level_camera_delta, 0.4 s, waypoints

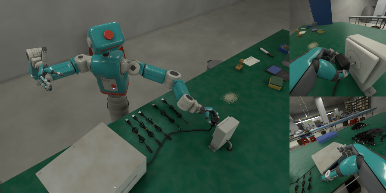R -349 452 560, 90 36 -25, -27 0 -96, 63, tips 10 -8 81, 14 69 82, 3 70 83, -8 70 80, -19 69 68. L 320 665 526, 50 62 -61, -80 6 -59, 31, tips 10 -9 82, 13 -50 83, 3 -50 83, -8 -50 80, -18 -46 72. Camera 760, 0 70 72, 100 0 0

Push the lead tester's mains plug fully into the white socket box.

R500500501 L506499493500500500485t501477494i500512497m501506499r500505499l500500500
